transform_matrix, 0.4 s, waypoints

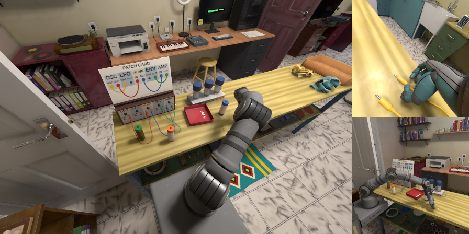R 354 -490 21, 34 -20 -92, -88 -42 -23, 10, tips 14 24 90, 15 55 91, 5 36 62. Base. Camera 11 129 669, 59 -24 -77, -37 -93 0
matrix: 0.343 -0.876 0.340 0.354 -0.884 -0.423 -0.198 -0.490 0.317 -0.232 -0.919 0.021; gripper: 0.010; thumb: 0.014 0.024 0.090; index: 0.015 0.055 0.091; middle: 0.005 0.036 0.062
base: 0.000 0.000 0.000

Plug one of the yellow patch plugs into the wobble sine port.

matrix: 0.342 -0.874 0.345 0.359 -0.884 -0.424 -0.198 -0.497 0.319 -0.238 -0.917 -0.002; gripper: 0.009; thumb: 0.014 0.024 0.091; index: 0.014 0.056 0.091
